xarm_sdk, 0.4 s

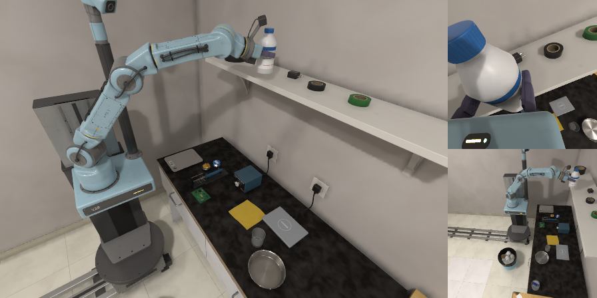R 387 665 755, 24 94 -24, 97 -25 -1, 62. Camera 966 73 919, -67 46 -59, 55 83 2
arm.set_servo_cartesian([387.4, 664.8, 755.3, -177.9, -75.8, 73.4])
arm.set_gripper_position(734)

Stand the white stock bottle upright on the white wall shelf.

arm.set_servo_cartesian([322.4, 723.6, 748.9, -177.9, -75.8, 75.1])
arm.set_gripper_position(621)
